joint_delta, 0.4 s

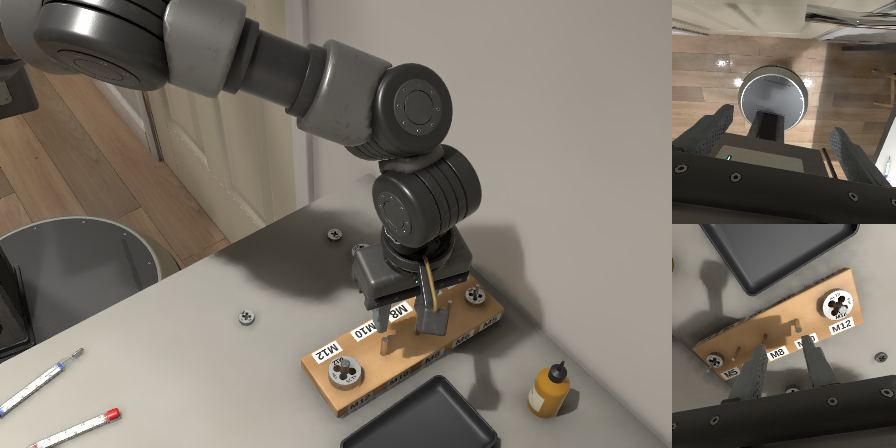R joints -37 128 -8 73 -46 46 17, 436 -692 86, 1 8 -100, -100 10 0, 40. L joints 148 2 -89 106 -71 55 -156, 317 -14 334, 0 0 -100, 0 -100 0, 110. Torso joints 549. Camera 180 -1054 730, 29 60 -75, 90 -43 0

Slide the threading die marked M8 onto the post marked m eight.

R321494707295497599805500 L500499500499500501499500
